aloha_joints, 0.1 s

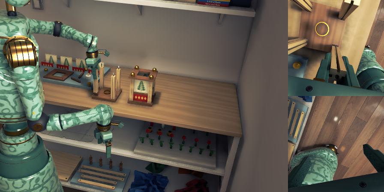R joints 6 -1 11 100 136 123 126, 370 -297 722, 0 0 -100, 0 -100 0, 110. L joints 79 34 -85 104 101 -99 61, 471 110 929, 11 -9 -99, -63 -77 0, 22. Torso joints 347. Base. Camera -17 -1366 1625, 43 77 -47, 89 -46 6
[1.383, 0.586, -1.485, 1.821, 1.765, -1.720, 1.070, 0.20, 0.106, -0.026, 0.198, 1.738, 2.377, 2.141, 2.198, 1.00, 0.347, 0.000, 0.000, 0.000]

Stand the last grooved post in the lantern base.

[1.339, 0.580, -1.490, 1.795, 1.706, -1.683, 1.041, 0.00, 0.107, -0.026, 0.198, 1.735, 2.377, 2.140, 2.199, 1.00, 0.347, 0.000, 0.000, 0.000]
